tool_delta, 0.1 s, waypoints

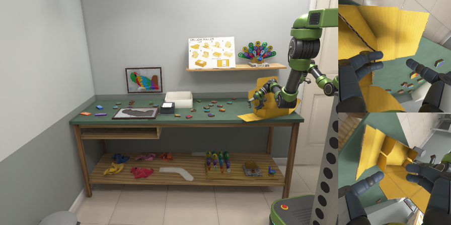R 989 520 1899, -60 75 -28, -45 -61 -66, 42, tips 0 -30 129, 12 29 130, -12 30 131. L 644 632 1804, -31 94 11, -93 -28 -25, 44, tips 0 32 130, 12 -30 131, -12 -30 130. Base. Camera 703, -1 33 94, 100 4 0

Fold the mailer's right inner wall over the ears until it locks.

R519452483498488523503t500498500i500502501m500501500 L502499506498501501506t500501500i500495502m500494504 B500500500
